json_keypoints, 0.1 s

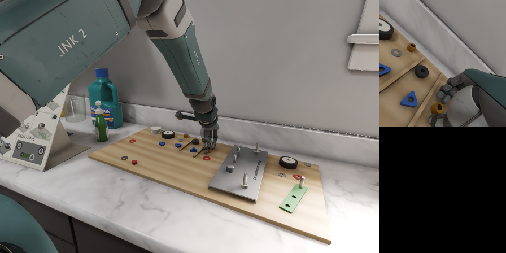R 712 118 28, 0 0 -100, 99 16 0, 31, tips 15 24 124, 24 70 126, 6 70 125. Base. Camera 103 -232 362, 76 55 -34, 60 -80 3
{"arm": {"points": [711.1, 118.6, 148.3, 686.2, 114.4, 28.2, 736.8, 122.5, 28.4], "thumb": [15.1, 23.8, 124.0], "index": [23.8, 70.0, 125.7], "middle": [6.2, 70.0, 125.2]}, "base": [0.0, 0.0, 0.000]}

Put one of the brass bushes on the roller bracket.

{"arm": {"points": [711.1, 118.7, 148.0, 690.7, 115.2, 27.9, 732.5, 121.9, 28.0], "thumb": [15.1, 27.8, 124.0], "index": [23.8, 64.0, 125.7], "middle": [6.2, 65.0, 125.2]}}
